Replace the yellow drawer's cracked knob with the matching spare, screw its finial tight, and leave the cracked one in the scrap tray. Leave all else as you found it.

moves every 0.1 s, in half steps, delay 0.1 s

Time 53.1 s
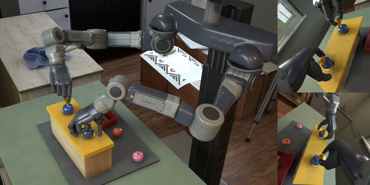C533 R437692525500600500537500407009t515530624i515565625m507545563r490543556l478542551e457668612 L461706489500600500600500498068t515495624i524412626m506412625r490460566l479461560e560670464

L504522502
L503528500
L503530500
Lm500499501
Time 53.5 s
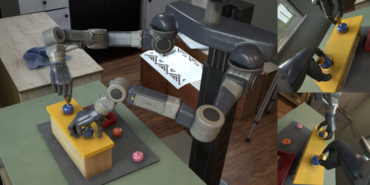C533 R437692526500600500537500407009t515530624i515565625m507545563r490543556l478542551e457668612 L460707489499600500600501498068t515495624i524412625m506412625r490460566l479461560e560671464

Rt500510497 Lt500499500i500499500
Lm500498501
Lt500498501
Li500498500
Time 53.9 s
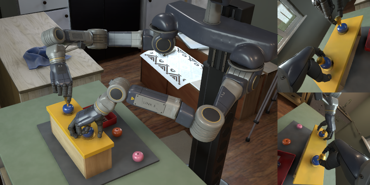C533 R437692526500600500537500407010t515530624i515565625m507545563r490543556l478542551e457668612 L460707489499600500600501498068t515496624i523413625m506413625r490460566l479461560e560671464

R497500500 Lm501497501
hold
Lt501497500
Li501498500
Lm501496502
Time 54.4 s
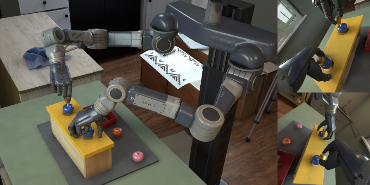C533 R437692526500600500537500407010t515530624i515565625m507545563r490543556l478542551e457668611 L460707489500600500600500498068t515495624i523412625m506413625r490460566l479461560e559671465

Li501498500
R497500500
R497502503 Li500499500
R498504504 L506530500i499501500
R500506503 Lt501496501
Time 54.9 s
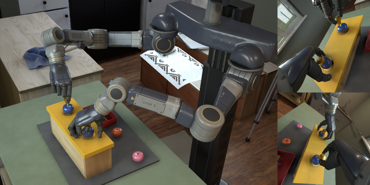C533 R436692526500600500537500407010t515530624i515565625m507545563r490543556l478542551e457668612 L460707489499600500600501498069t515496624i524411625m506413625r490460566l479461560e560671465

R498508501 Lm501495502
R500508500
R500508500 L504530499502502499500
R499510498
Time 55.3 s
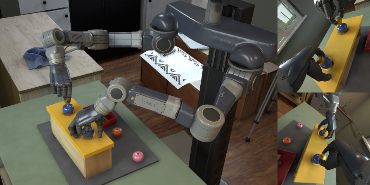C533 R436694527500600500537500407010t515530624i515565625m507545563r490543556l478542551e457669612 L461707489499600499600501498068t515495625i523411625m506412625r490460566l479461560e560671464

R499508498501506502500
R502504499500520500500 Lm501495501
R500502500500538500500e504496531
R500502500500558500500
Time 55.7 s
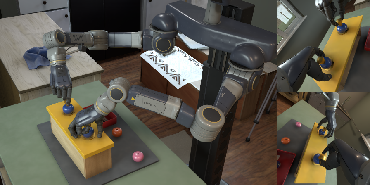C533 R436695527500600500530500405010t514530624i515565625m507545563r490543556l478542551e458671614 L461706489499600500600501497068t515495625i523411625m506412625r490460566l479461560e560671464

R500502500500570500500
R500502500500574500500 Lt500497500
R500502497500578500500e504466523
R500500497500578500500
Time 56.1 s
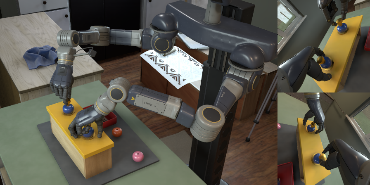C533 R436695527500600500481500402009t514530624i515565625m507545563r490543556l478542551e459668623 L461706489499600500600501497068t515494625i523411625m506412625r490460566l479461560e560671464

R502500499500576500500 L503530500m501495501
R502502499499574498500e497460481
R500502497499564498500 Le506510498
R500500500500548500500t503510497
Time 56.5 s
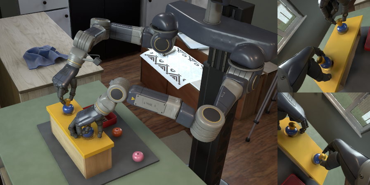C533 R437695526500600500430500429009t514530624i515565625m507545563r490543556l478542551e459659623 L461707489499600500600501497068t515495624i523411625m506412625r490460566l479461560e560671464

R500500500500528500500
hold
R502500499500502500500 Lt499497500
hold
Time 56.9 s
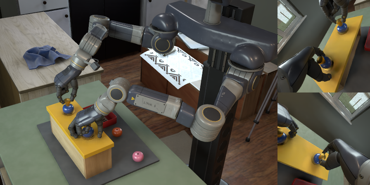C533 R436695526499600500415500447009t515531624i515566625m507545563r490543556l478542551e459656619 L461707489499600500600501497068t515495624i523411625m506412625r490460566l479461560e560671464

hold
Rt501505499i501495499 Lt499497501
Rt500499500i500499500 Lm501494502
Rt500498500i500501500
Rt500497500i500502500
Rt500496500i500503500
